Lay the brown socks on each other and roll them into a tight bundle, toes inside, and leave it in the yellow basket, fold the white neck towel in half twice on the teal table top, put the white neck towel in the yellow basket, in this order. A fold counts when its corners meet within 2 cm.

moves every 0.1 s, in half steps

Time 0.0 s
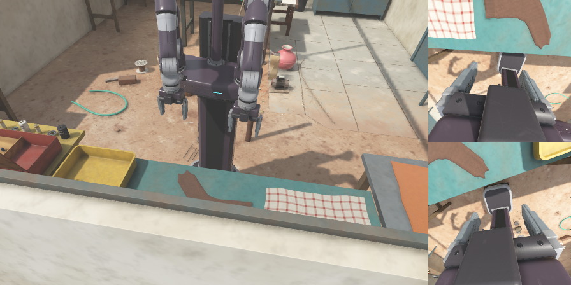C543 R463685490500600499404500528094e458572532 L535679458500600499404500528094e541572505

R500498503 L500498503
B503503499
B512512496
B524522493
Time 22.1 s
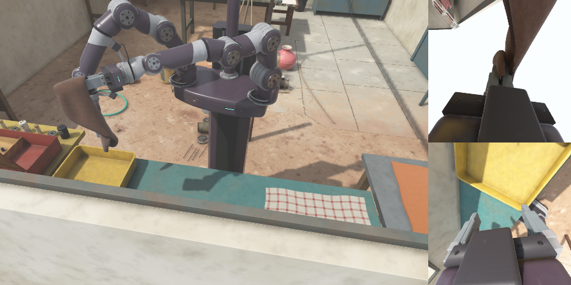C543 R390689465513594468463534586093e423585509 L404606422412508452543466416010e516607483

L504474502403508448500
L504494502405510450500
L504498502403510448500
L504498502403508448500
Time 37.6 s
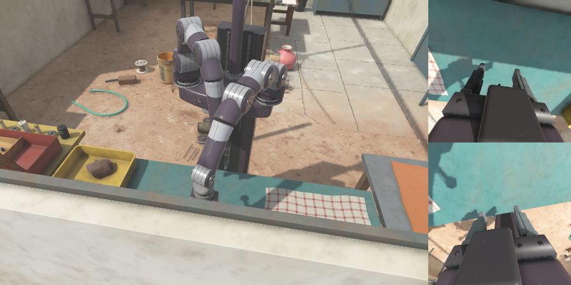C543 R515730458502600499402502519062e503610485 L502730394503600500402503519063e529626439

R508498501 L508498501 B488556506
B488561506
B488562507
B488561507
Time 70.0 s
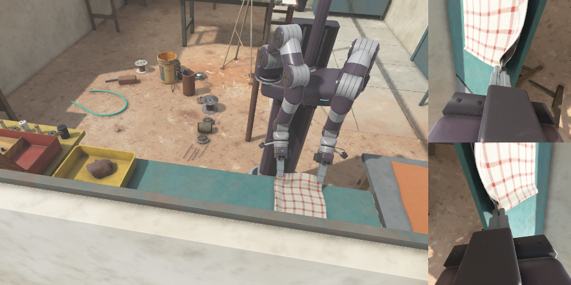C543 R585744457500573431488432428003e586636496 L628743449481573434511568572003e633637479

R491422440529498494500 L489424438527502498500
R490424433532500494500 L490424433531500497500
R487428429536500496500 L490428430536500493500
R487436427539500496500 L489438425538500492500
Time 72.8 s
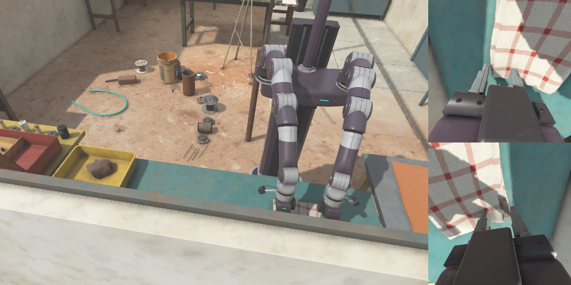C543 R574750399498596472485472405046e574654472 L618750394494596473515528595046e639649460

R500458503507500499500 L501458502507500499500
R501458510507500499500 L499458508507500499500
R502478509504500499500 L499478508
L501494504502500499500
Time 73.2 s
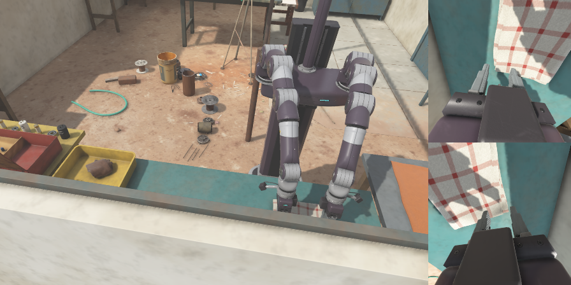C543 R574744400498597476485476404046e574649472 L618744395494597476515524596046e639644460

hold
R500498503500500500489 L501498502500500500492
R508498501 L504494517504500499500
R524500498497500500487 L511490543510500497487
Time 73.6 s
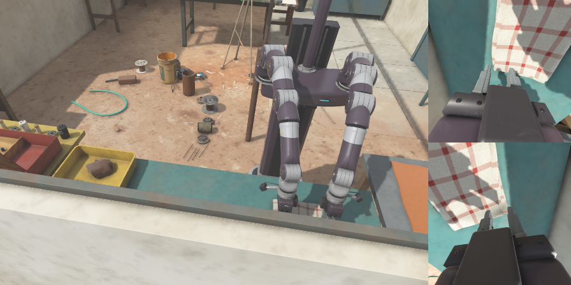C543 R575744399498597476485476404024e574649472 L619744397495598479516522596029e639643460

R534502497494500500500 L515492561515500495500
R537500494493500501489 L518494564516498497492
R537500494 L522500563516498497500
R536500496494500500500 L525506560517500496491
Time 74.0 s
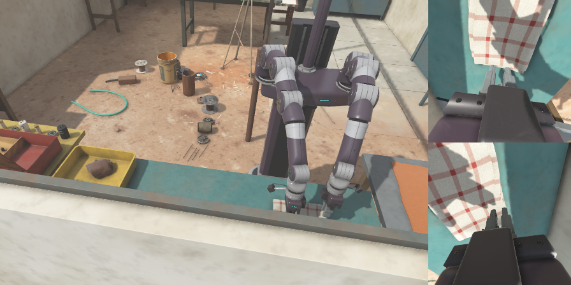C543 R583745398498596472485472405012e579651472 L623743410498599489515511598012e639635460

R527500498 L525510560517500496500
L525510560517500496500
L520506546513500497500
L509502523
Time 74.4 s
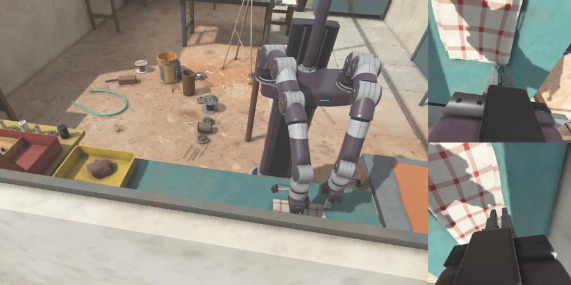C543 R586745397498596471485471406012e580652472 L627746420500600499516501599012e640633461

hold
hold
hold
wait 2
R501496504
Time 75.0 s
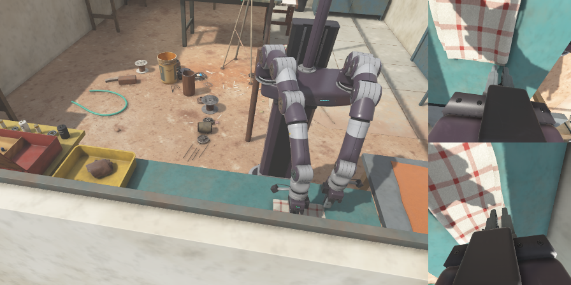C543 R586745397498596471485471406012e580652472 L627746420500600500516500599012e640633461

hold
hold
R500500503 L501502502
R497512497 L504516505
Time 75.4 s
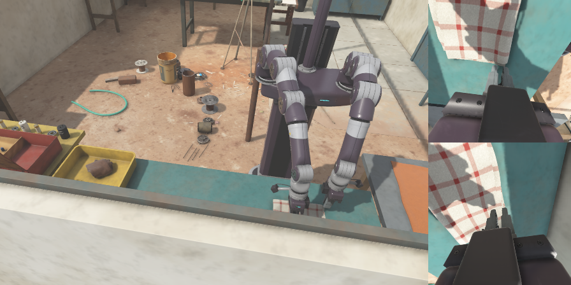C543 R586745397498596471485471406012e580651472 L628746420500600500516500599012e640633461

R498524491 L505530509
R498528491 L505534509
R499524496 L502528506
R500518500 L500522503
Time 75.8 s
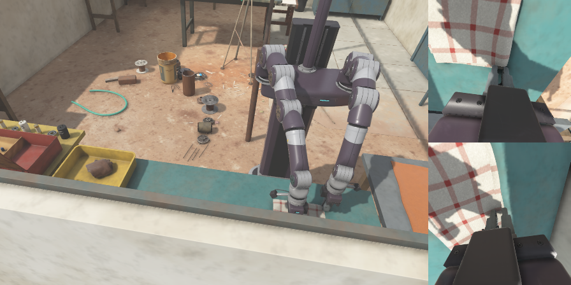C543 R586751395498596471485471405012e580662473 L628753421500600500516500599012e641639460

R500512503 L500516503
R500506503 L500510503
hold
hold
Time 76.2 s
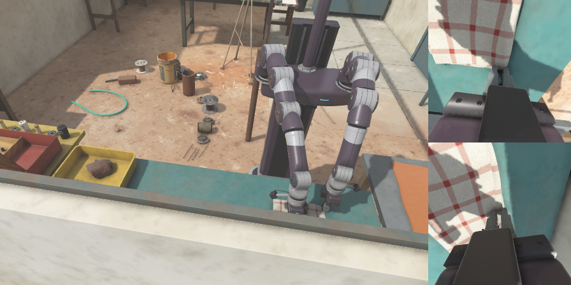C543 R586752395498596471485471406012e580665473 L628754421500600499516501599012e641640460

hold
R500502503 L501496504
R500500503 L504486507
L506488516
